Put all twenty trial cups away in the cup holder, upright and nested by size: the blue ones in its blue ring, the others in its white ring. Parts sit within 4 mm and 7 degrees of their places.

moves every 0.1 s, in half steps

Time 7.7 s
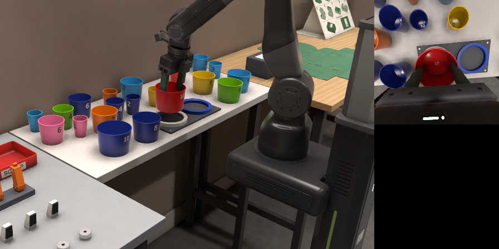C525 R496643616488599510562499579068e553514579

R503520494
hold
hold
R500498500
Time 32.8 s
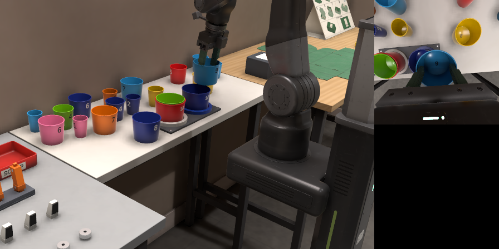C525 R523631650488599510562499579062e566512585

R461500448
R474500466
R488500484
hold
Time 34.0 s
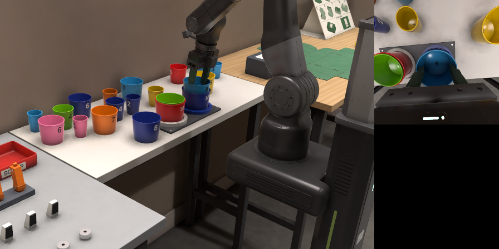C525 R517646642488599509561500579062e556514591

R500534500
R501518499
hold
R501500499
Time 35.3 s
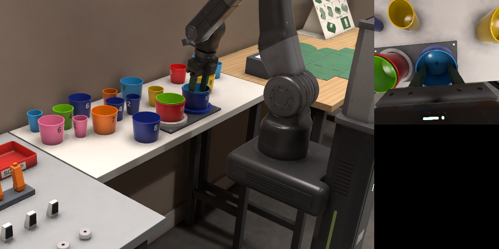C525 R517651642488599509561500579051e552516594

R500498500
R500500500500500500497
R501496499
R501476499
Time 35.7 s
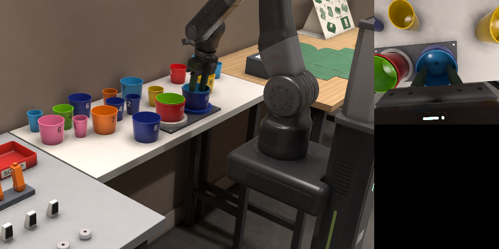C525 R517650643488599509561500579048e552516594

R501456501
R502442510
R504440525
R509458552
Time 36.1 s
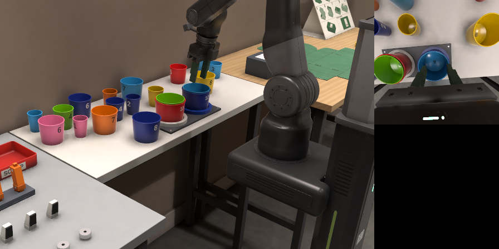C525 R518638647488599510561500579048e560513588

R513482577
R515498596
R516504601
R517508603
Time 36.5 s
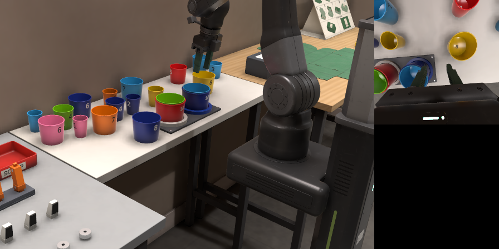C525 R521638667488599509561500579048e557516599

R517512600
R517520588
R513528574
R508532548
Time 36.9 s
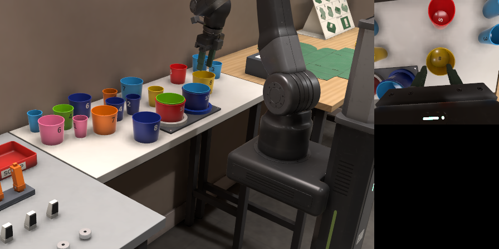C525 R525643686488599509561500579048e553522614

R505530524
R502516507
hold
hold
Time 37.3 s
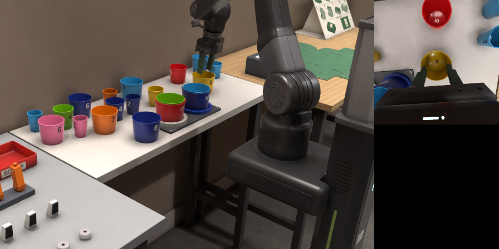C525 R525647688488599509561500579048e552525618

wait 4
R503498497
hold
hold
hold
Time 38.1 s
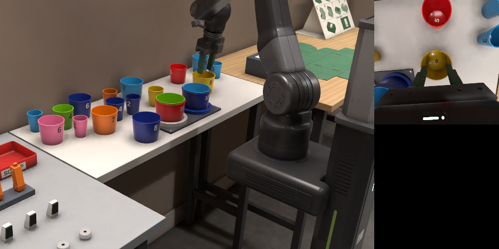C525 R525647688488599509561500579048e552524618

R500516497
R500534497
R499538499
R499530499
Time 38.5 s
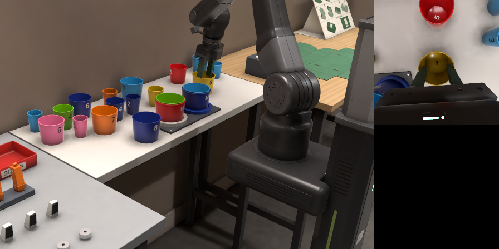C525 R525653688488599509561500579048e550527621

R500516497
R501504499501500501500
hold
hold
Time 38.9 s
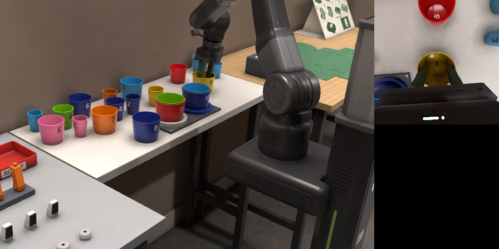C525 R525655688488599510561500579048e549528622

R500498497500500500512
hold
hold
hold
R503494497
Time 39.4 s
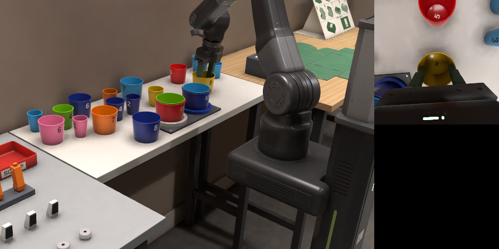C525 R525655688488599510561500579056e549528622

R501474496
R498452490
R492430476
R484420458
